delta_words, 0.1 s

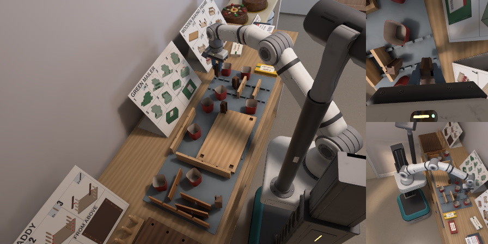R 49 914 1051, 0 100 0, -78 0 63, 28. Base. Camera 1033, -12 79 61, 99 15 0

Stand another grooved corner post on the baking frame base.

R right 4 up 32 near 9 ccw 1 close 12 B500500500
